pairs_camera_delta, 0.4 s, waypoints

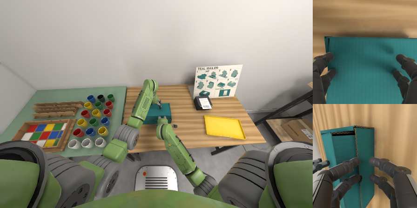R 40 138 783, -1 -2 100, 1 100 2, 15, tips 18 -16 146, 18 16 147, -18 16 147, -18 -17 146. L -35 18 838, 0 49 87, 100 -3 1, 115, tips 18 66 147, 18 -66 147, -18 -66 146, -18 66 147. Base. Head 0 54. Camera 811, 0 -58 -81

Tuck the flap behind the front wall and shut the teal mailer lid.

R: position x=+55 y=-3 z=-22 rotation rx=+2.4 ry=+3.2 rz=+3.9 grip=+1 thumb thumb_x=+0 thumb_y=+0 thumb_z=+0 index index_x=+0 index_y=+0 index_z=+0 middle middle_x=+0 middle_y=+1 middle_z=+0 ring ring_x=+0 ring_y=+1 ring_z=+1 | L: position x=+0 y=+12 z=+7 rotation rx=+0.0 ry=-0.1 rz=+0.1 grip=+1 thumb thumb_x=+0 thumb_y=-1 thumb_z=+0 index index_x=+0 index_y=+0 index_z=+0 middle middle_x=+0 middle_y=+0 middle_z=+1 ring ring_x=+0 ring_y=+1 ring_z=+0 | base forward=+0 left=+0 turn_left=+0.0
